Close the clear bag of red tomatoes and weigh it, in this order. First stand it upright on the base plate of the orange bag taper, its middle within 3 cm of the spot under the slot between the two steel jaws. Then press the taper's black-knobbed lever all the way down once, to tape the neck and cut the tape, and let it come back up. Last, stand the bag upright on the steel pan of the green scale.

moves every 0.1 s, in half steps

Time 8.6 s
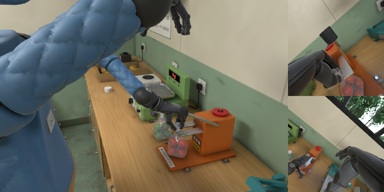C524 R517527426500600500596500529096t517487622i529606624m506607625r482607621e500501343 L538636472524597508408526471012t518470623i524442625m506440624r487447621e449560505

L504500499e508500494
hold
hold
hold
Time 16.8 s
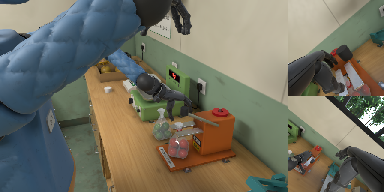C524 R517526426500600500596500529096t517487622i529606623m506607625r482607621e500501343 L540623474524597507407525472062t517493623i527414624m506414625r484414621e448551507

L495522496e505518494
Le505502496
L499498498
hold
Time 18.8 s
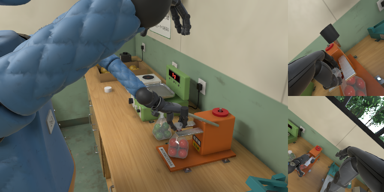C524 R517527426500600500596500529096t517487622i529606623m506607625r482607621e500501343 L539637474525597508408526472020t517474624i525435625m506438625r486437621e449559505

Lt500496500i500504500r500505500
Lt500495500i500504500r500505500
Lt500501500i500505500r500505500
Lt500501500i500505500r500505500
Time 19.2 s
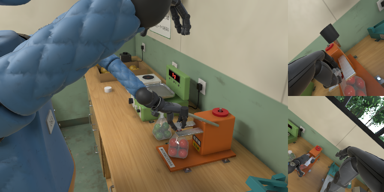C524 R517527426500600500596500529096t517487622i529606623m506607625r482607621e500501343 L539637474525597508408526472017t517472624i525440625m506436624r487443621e449559505

Li500503500r500505500
Lt500494499i500501499r500499500
L496498498t500492499i500501499m500501500r500498500
L489496495
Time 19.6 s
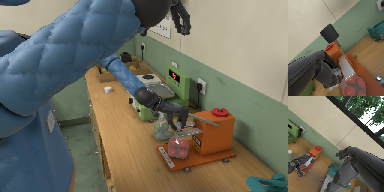C524 R517527426500600500596500529096t517487622i529606623m506607625r482607621e500501343 L539637473525597508408526472015t517470624i525440625m506436624r487444621e449559505

L480492493i500503499m500502500
L468492486t501494498i500505498m500503499e491494509
L457492482t501493498i500506498e490494510
L453492480t501492498
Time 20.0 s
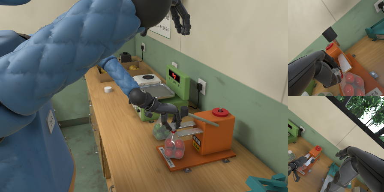C524 R517527426500600500596500529096t517487622i529606623m506607625r482607621e500501343 L532636471525596508408526472014t517470623i525441624m506437624r487444621e446559507

L454488481t501491498m500503499r500501500
L465488486t501490498i500506499
L477490489t501489497i499506498
L488494494i499507498m500504499
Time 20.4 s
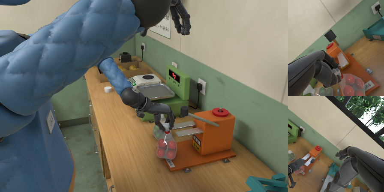C524 R517527426500600500596500529096t517487622i529606623m506607625r482607621e500501343 L525634468525596508408526472013t516469623i525442624m506437624r487444621e443559510

Lt502488497i499508498r500501500
Lm500505498
hold
hold
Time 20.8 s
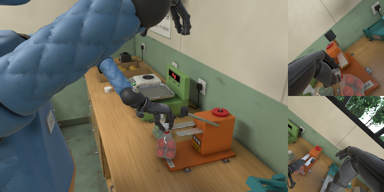C524 R517527426500600500596500529096t517487622i529606623m506607625r482607621e500501343 L525635468525597508408526472012t517469624i524442625m506438624r487445621e443559510

hold
L482486496
L464476494e485486513
L442462498e469476525
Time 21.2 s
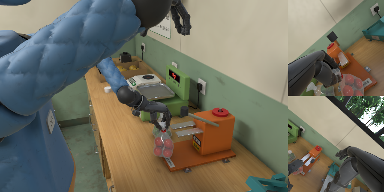C524 R517527426500600500596500529096t517487622i529606623m506607625r482607621e500501343 L520632468525596508408526472012t517469624i524442625m506438624r487445621e441558511

L429448507500498500500
L436434532500494500500
L453426554501490502500
L468424568501490502500
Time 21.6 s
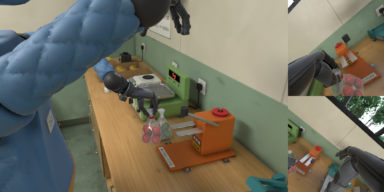C524 R516527426500600500596500529096t517487622i529606623m506607625r482607621e500501343 L508618477525596509409526467012t517469624i524442625m506439624r487445621e427551520

L474424573500490500500e428454527
L475424575500488500500
L478426575501488502500
L482432580501488502500
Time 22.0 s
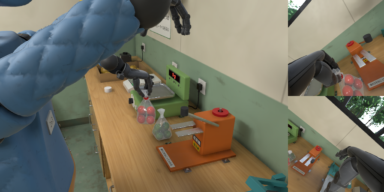C524 R516527426500600500596500529096t517487622i529606623m506607625r482607621e500502343 L503602494523597511412526460012t517469624i524442625m506439624r487445621e411543525

L486440587500488500500
L494452594500488500500
L503464599502488499500e467490499
L511476601502486499500
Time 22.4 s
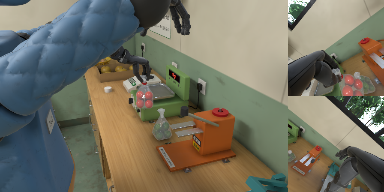C524 R516527426500600500596500529096t517487622i529606623m506607625r482607621e500501343 L503594516523597513416526452012t517469624i524442625m506439624r487445621e399541526

L517486601502486499500
L519494600500488500500
L519494600500488500500
L520494602503488500500
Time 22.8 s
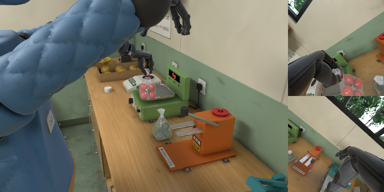C524 R517527426500600500596500529096t517487622i529606623m506607625r482607621e500501343 L507593540521597515421525444012t517469624i524442625m506439624r487445621e399540526

L520494602503488500500
L520494599502488499500e538492495
L520494599502488499500e548490495
L521492601502486499500
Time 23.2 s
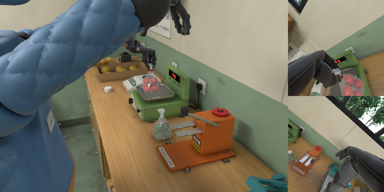C524 R517527426500600500596500529096t517487622i529606623m506607625r482607621e500501343 L513593566519597517428525436012t517469624i524442625m506439624r487445621e410539525

L520494599502486499500
L519496595502488499500
L518502589502490499500
L513522569502492499500
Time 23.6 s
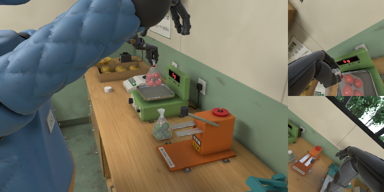C524 R517527426500600500596500529096t517487622i529606623m506607625r482607621e500501343 L516594584518597518432526431012t517469624i524442625m506439624r487445621e421541522

L509546543503494500500
L504558519
L501556502
L496540495
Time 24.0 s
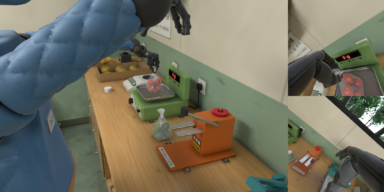C524 R517527426500600500596500529096t517487622i529606623m506607625r482607621e500501342 L518607589517597519434526430012t517469624i524442625m506439624r487445621e431549518

L495522494
L497508492
hold
hold
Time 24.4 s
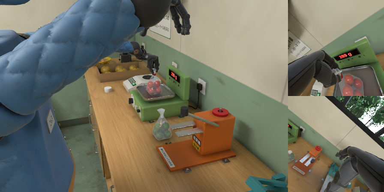C524 R516527426500600500596500529096t517487622i529606623m506607625r482607621e500501343 L518609589517597519434526430011t517468624i524442625m506439624r487445621e432551518

hold
hold
hold
Lt501493498i500504498m500502499
